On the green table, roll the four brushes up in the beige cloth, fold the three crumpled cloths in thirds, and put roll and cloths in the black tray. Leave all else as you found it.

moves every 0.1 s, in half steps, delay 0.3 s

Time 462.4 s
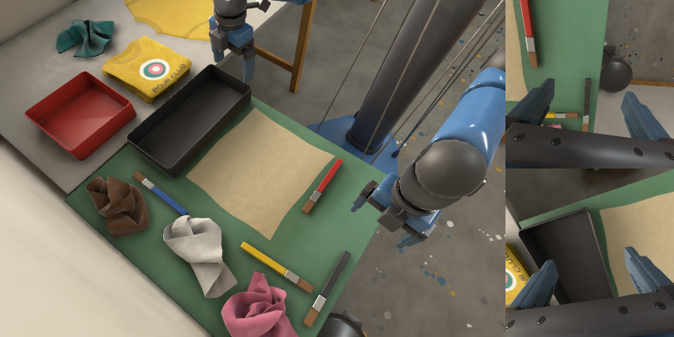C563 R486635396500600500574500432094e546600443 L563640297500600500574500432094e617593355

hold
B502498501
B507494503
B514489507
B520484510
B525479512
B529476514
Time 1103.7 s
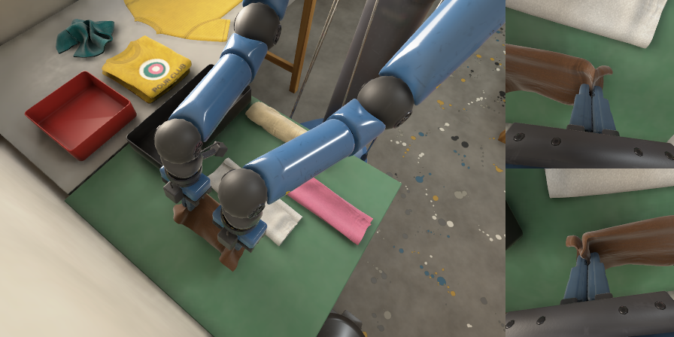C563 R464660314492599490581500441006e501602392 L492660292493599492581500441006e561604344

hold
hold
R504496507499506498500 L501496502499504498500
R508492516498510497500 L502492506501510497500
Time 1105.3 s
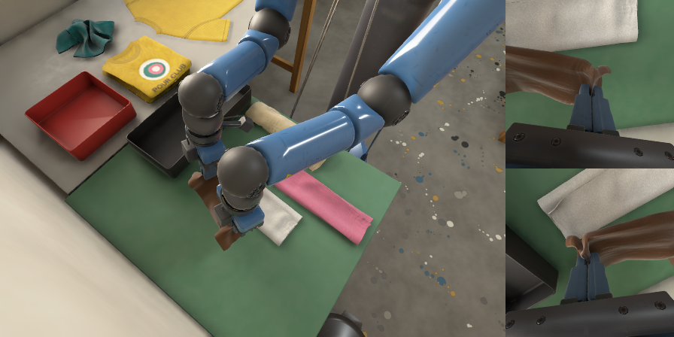C563 R475653331494599485548490413005e509616410 L492653300494600496549500413006e561606347

R525500529496524498500 L497498521502524499500
R528498532495526496500 L497496521501526497500
R529498531495526496500 L498498523501528497500
R531498530497526495500 L496498524501528497500
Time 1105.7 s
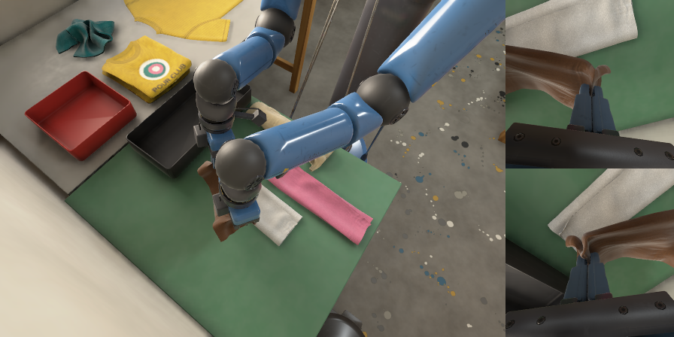C563 R480652337493598484534487407005e512619415 L492652303495600498535500406006e561606348

R531498530497528495500 L496498524501528497500
R530498528495528496500 L496498524501528497500
R528500525496526498500 L496498524501526497500
R527500523496524498500 L496498524501524497500
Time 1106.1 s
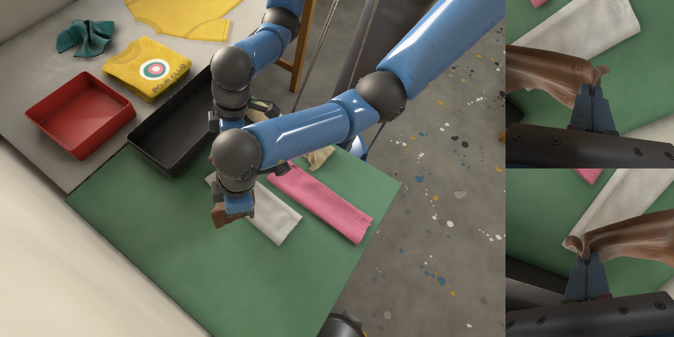C563 R487651345493598482511483402005e517623425 L491651309497600499511500401005e560607350

R526498522496522498500 L498500523499524498500
R523498521496520498500 L498500523499522498500
R520500516498518497500 L498498520501518497500
R517500513498514497500 L498498515501514497500
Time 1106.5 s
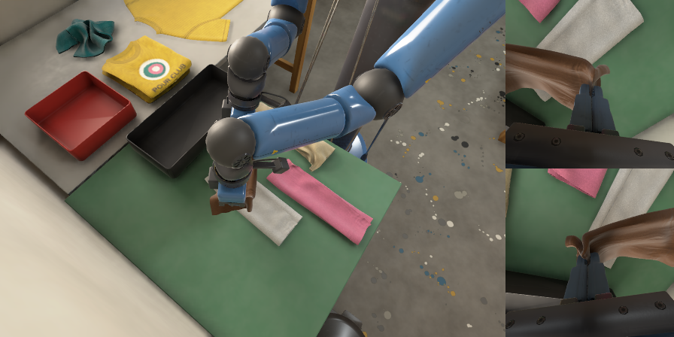C563 R493651349491598480494480402005e520625430 L490651314499600500494500400005e560607352

R513498509498510497500 L498500511500510500500
R509500506499508498500 L498500508500508500500
hold
L500498500500502500500
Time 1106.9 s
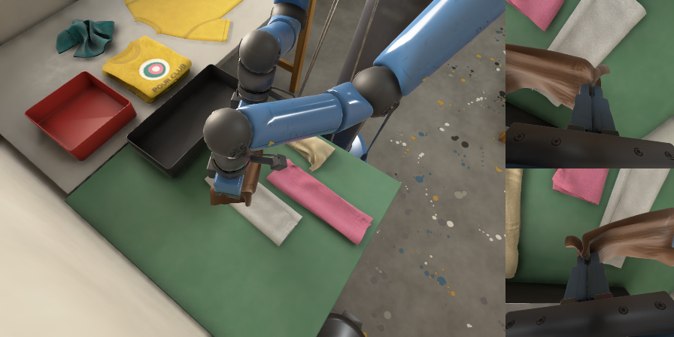C563 R497651353491597479482478404005e522626435 L490651318500600500482500402005e559608354

hold
hold
hold
hold
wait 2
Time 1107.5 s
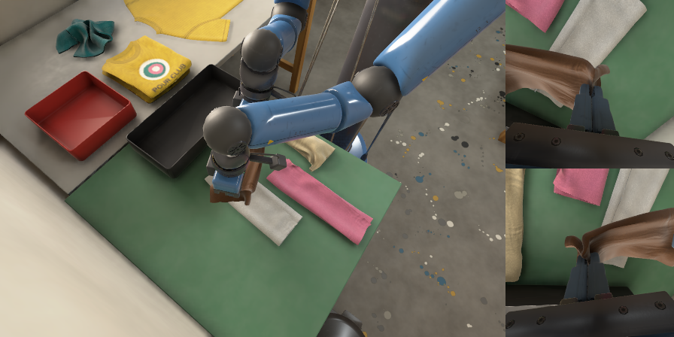C563 R497651353491597479479478405005e523626436 L490651318500600500479500402005e559608354

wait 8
B500500495
B500500483
B500500468
B500500454
B500500442
B500500435
B500500432
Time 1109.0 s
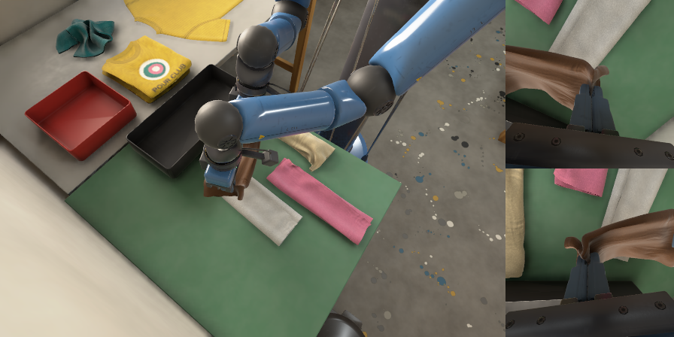C563 R494651357489597480475478406005e523626439 L484651323500600500474500403005e556608355

B500500434
B500500439
B500500449
B500500462
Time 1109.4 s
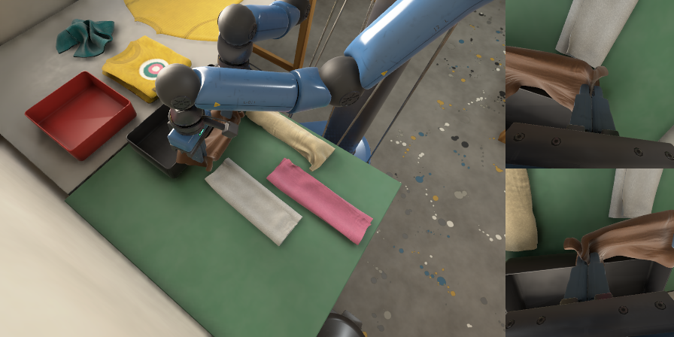C563 R481651375486597482457478413005e526626450 L465651343500600500456500410005e542608362

B500500477
hold
hold
B500500500
